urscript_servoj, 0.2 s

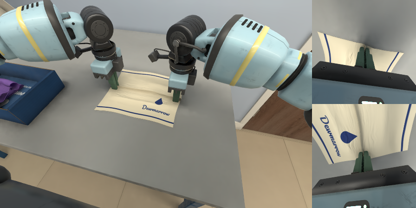R joints 125 3 -87 71 -92 92 -22, 570 32 14, 1 0 -100, 100 -1 1, 2. L joints 129 45 -93 92 92 -89 -43, 576 259 14, 0 0 -100, 100 0 0, 2. Torso joints 256. Base. Head 14 50. Camera 233 18 371, 62 16 -77, 24 -97 0
servoj([2.1899, 0.0552, -1.5217, 1.2315, -1.6024, 1.6079, -0.3885]) # right
rq_move(249) # right
servoj([2.2562, 0.7847, -1.6213, 1.6124, 1.6096, -1.5517, -0.7428]) # left
rq_move(249) # left
set_torso([0.256])
set_base([0.000, 0.000, 0.0000])
set_head([0.2442, 0.8726])

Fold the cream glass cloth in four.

servoj([2.1965, 0.0581, -1.5175, 1.2367, -1.5970, 1.6147, -0.3863]) # right
rq_move(253) # right
servoj([2.2622, 0.7886, -1.6161, 1.6163, 1.6152, -1.5609, -0.7427]) # left
rq_move(252) # left
set_head([0.2457, 0.8724])
